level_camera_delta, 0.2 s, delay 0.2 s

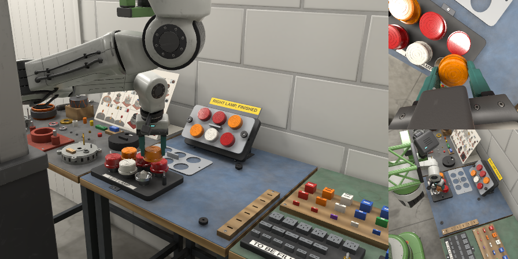R -121 483 1112, -2 98 21, 100 0 9, 53. Base. Camera 613, 1 35 94, 100 -2 0

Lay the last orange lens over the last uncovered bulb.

R470527488500496500495 B500500500
